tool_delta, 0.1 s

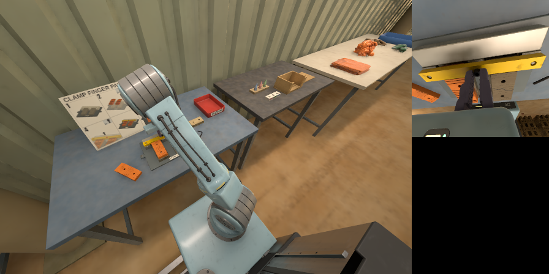R -243 571 522, 0 100 0, 81 0 59, 11. Base. Camera 636, 0 76 66, 100 0 0

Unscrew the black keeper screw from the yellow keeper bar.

R501501501500500474489 B500500500
